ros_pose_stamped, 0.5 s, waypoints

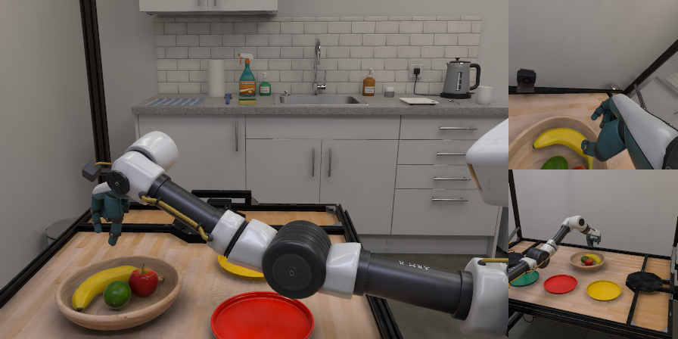R 812 -453 891, 19 0 -98, 72 -68 14, 26, tips 15 19 124, 15 75 126, 6 43 74, -10 40 66, -22 39 60. Camera 482 369 1261, 4 -96 -28, -100 -4 0
pose: {position: {x: 0.8122, y: -0.4526, z: 0.8914}, orientation: {x: 0.912, y: 0.400, z: 0.087, w: 0.040}}
gripper: {position: 0.0256}
thumb: {thumb_x: 0.0147, thumb_y: 0.0185, thumb_z: 0.1244}
index: {index_x: 0.0152, index_y: 0.0750, index_z: 0.1256}
middle: {middle_x: 0.0062, middle_y: 0.0432, middle_z: 0.0743}
ring: {ring_x: -0.0102, ring_y: 0.0403, ring_z: 0.0661}
little: {little_x: -0.0215, little_y: 0.0394, little_z: 0.0595}

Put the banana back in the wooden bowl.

pose: {position: {x: 0.7898, y: -0.4445, z: 0.9215}, orientation: {x: 0.913, y: 0.400, z: 0.076, w: 0.027}}
gripper: {position: 0.0262}
thumb: {thumb_x: 0.0148, thumb_y: 0.0192, thumb_z: 0.1244}
index: {index_x: 0.0148, index_y: 0.0754, index_z: 0.1257}
middle: {middle_x: 0.0062, middle_y: 0.0434, middle_z: 0.0739}
ring: {ring_x: -0.0102, ring_y: 0.0403, ring_z: 0.0659}
little: {little_x: -0.0216, little_y: 0.0394, little_z: 0.0597}
